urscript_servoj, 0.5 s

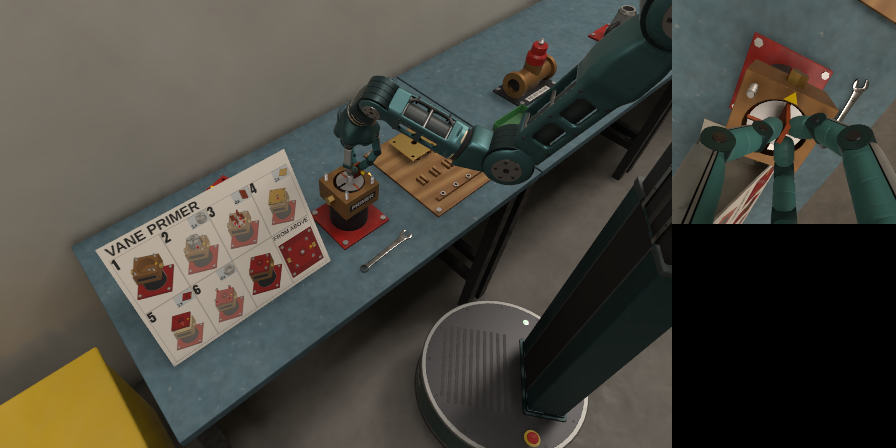R joints 11 18 93 -22 -77 -147, 517 -122 172, 0 0 -100, -71 70 0, 7, tips 0 -10 153, 11 6 151, -11 6 152. Torso joints 831. Base. Camera 395 659 950, 14 -60 -78, -98 -19 -2
servoj([0.1841, 0.3096, 1.6243, -0.3803, -1.3483, -2.5732])
rq_move(243)
set_thumb([0.000, -0.010, 0.153])
set_index([0.011, 0.006, 0.151])
set_middle([-0.011, 0.006, 0.152])
set_torso([0.831])
set_base([0.000, 0.000, 0.0000])

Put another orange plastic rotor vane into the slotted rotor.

servoj([0.1895, 0.3193, 1.5942, -0.3713, -1.3372, -2.5685])
rq_move(255)
set_thumb([-0.001, 0.000, 0.148])
set_index([0.010, 0.002, 0.150])
set_middle([-0.005, -0.001, 0.148])
set_base([0.000, 0.000, -0.0001])
